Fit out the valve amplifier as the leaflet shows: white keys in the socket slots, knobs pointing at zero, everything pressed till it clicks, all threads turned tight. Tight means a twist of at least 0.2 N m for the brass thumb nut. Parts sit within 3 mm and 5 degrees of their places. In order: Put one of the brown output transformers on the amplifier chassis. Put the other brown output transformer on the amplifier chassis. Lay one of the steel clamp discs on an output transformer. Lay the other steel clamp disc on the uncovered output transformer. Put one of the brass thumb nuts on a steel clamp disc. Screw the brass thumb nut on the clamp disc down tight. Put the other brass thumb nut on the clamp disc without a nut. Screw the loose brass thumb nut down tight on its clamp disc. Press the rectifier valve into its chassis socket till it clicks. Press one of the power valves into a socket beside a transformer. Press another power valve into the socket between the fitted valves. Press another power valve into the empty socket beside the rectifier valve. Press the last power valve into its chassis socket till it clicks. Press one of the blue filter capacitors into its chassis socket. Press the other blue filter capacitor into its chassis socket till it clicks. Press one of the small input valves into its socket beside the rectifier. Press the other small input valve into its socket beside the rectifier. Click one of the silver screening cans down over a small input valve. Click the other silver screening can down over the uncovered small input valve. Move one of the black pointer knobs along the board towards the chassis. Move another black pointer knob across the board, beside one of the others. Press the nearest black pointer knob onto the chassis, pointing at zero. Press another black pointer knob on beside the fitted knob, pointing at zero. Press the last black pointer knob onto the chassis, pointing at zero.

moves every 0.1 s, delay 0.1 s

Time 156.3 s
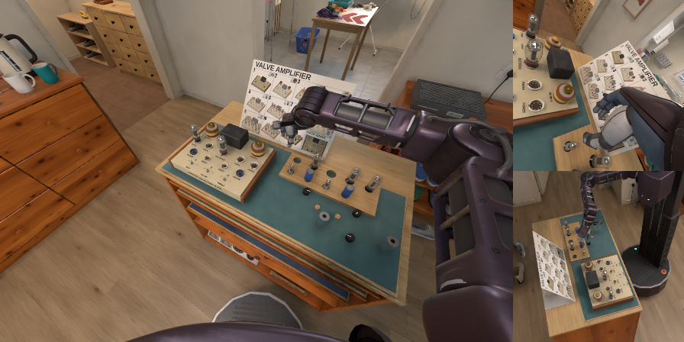C551 R526603365501600499485501599037t513514605i520564606m505564605r491534556l482533550e582554299 E505552

R526506492500493500500
R540509489500490500500i500502500
R548511486500487500500
R551511486500486500500
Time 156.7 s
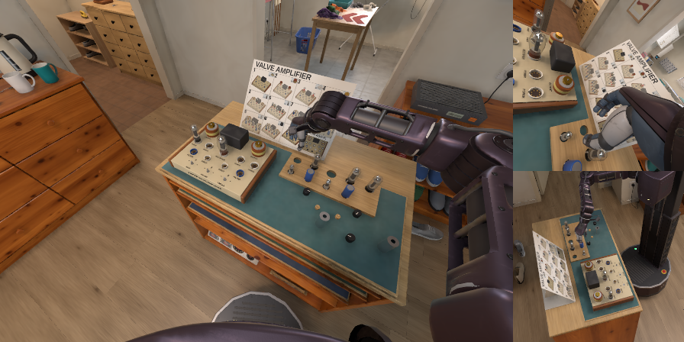C552 R538606362501600500474501596041t512513605i520566606m505566605r491534556l482533550e594556290 E505552

R550511486500486500500
R551511486500486500500e526499470
R551511486500486500500
R551511486500486500500
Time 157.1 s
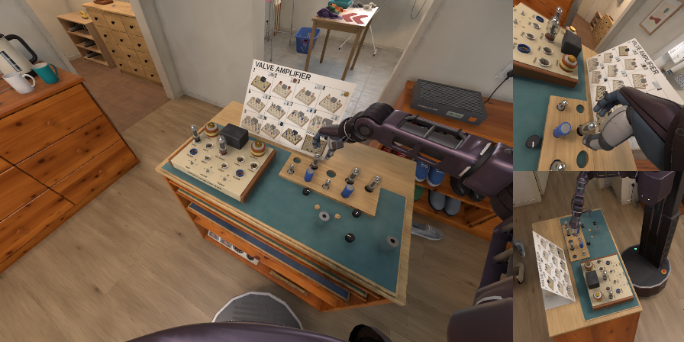C551 R559610356501600500455500589041t512513605i520566606m505567605r491534556l482533550e604556277 E505552

R551512486500486500500
R552512486500486500500
R551511487500486500500
R551511486500486500500
